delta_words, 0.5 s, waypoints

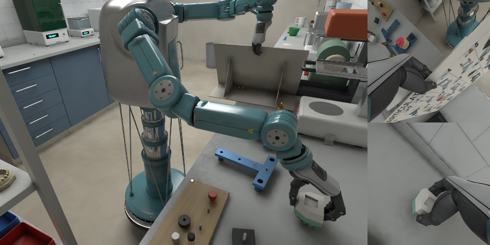R 297 452 355, 0 100 0, 87 0 -49, 52, tips 15 13 124, 24 80 125, 6 80 125. L 343 255 1049, 32 82 47, 36 -57 74, 0, tips 17 -39 124, 25 -52 126, 9 -51 125. Base. Camera 1399, 0 52 86, 100 1 0

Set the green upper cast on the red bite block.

R left 13 up 110 away 144 tipaway 0 close 15t502530494i499484497m499485496 L left 1 up 1 tipaway 0t503474488i497510496m496513493 B500500500
